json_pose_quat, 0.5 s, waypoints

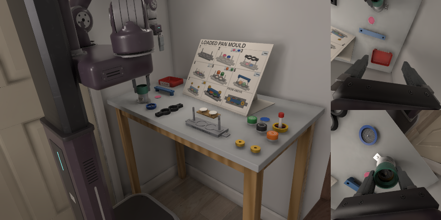R 297 134 68, 0 -1 -100, -81 59 -1, 57. L 487 226 235, 1 0 -100, -8 100 0, 94. Base. Camera -385 -835 449, 59 70 -40, 73 -68 -10
{"right": {"position": [0.297, 0.134, 0.068], "rotation": [0.001, 0.453, -0.891, 0.005], "gripper": 0.057}, "left": {"position": [0.487, 0.226, 0.235], "rotation": [0.004, -0.040, 0.999, 0.001], "gripper": 0.094}, "base": [0.000, 0.000, 0.000]}

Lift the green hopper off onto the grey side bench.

{"right": {"position": [0.297, 0.136, 0.068], "rotation": [0.004, 0.857, -0.515, -0.001], "gripper": 0.046}, "left": {"position": [0.487, 0.227, 0.235]}}
